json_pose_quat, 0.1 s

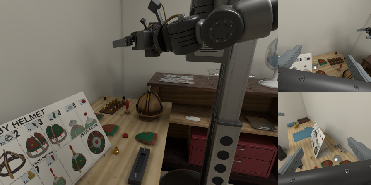R 443 -46 492, 44 86 -27, 90 -43 9, 110. L 316 400 495, 80 -58 -14, -58 -81 -1, 110. Base. Camera 153 945 524, 23 -92 -33, -97 -25 1
{"right": {"position": [0.443, -0.046, 0.492], "rotation": [0.293, -0.659, -0.447, -0.529], "gripper": 0.110}, "left": {"position": [0.316, 0.400, 0.495], "rotation": [0.198, 0.717, -0.234, 0.626], "gripper": 0.110}, "base": [0.000, 0.000, 0.000]}

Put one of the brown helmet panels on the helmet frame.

{"right": {"position": [0.443, -0.046, 0.493]}, "left": {"position": [0.316, 0.400, 0.496]}, "base": [0.000, 0.000, 0.004]}
